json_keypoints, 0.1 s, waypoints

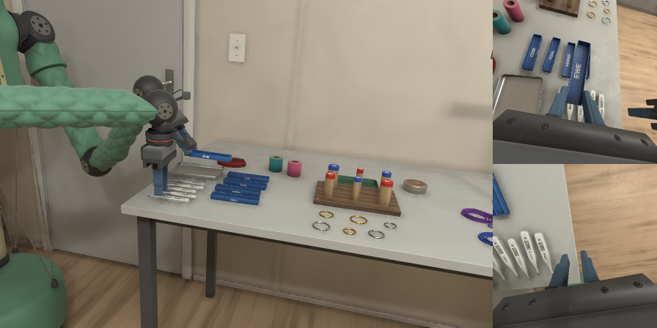R 894 -56 845, 0 0 -100, 27 -96 0, 22. L 867 123 906, 64 8 -77, 14 -99 1, 29. Camera 1443 -789 1215, -38 87 -31, 91 41 6
{"right": {"points": [893.1, -55.8, 965.2, 887.8, -35.2, 845.2, 899.3, -76.0, 845.2]}, "left": {"points": [790.7, 112.4, 997.6, 870.5, 98.3, 905.8, 863.7, 146.8, 905.5]}}

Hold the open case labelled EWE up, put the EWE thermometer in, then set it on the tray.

{"right": {"points": [882.7, -21.4, 965.2, 876.7, -0.9, 845.2, 887.8, -41.9, 845.2]}, "left": {"points": [764.0, 140.9, 996.8, 843.2, 128.9, 904.9, 837.5, 172.5, 904.8]}}
